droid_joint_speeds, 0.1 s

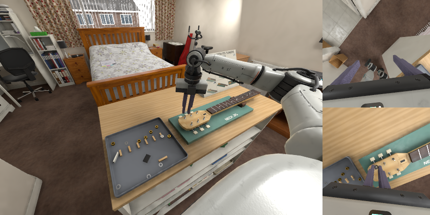R joints 87 69 -79 99 -89 98 69, 447 -395 93, 0 1 -100, -64 -77 -1, 15. L joints 120 59 -102 99 -72 102 -92, 440 322 202, -1 0 -100, 74 -68 0, 128. Torso joints 365. Base. Camera 143 -47 467, 66 -42 -62, -54 -84 0

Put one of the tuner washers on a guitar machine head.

[-0.05, 0.36, 0.05, -0.07, -0.01, 0.00, -0.43, 0.90, 0.00, 0.00, 0.00, -0.01, 0.00, 0.00, -0.01, 0.00, 0.000, 0.000, 0.000, 0.00]
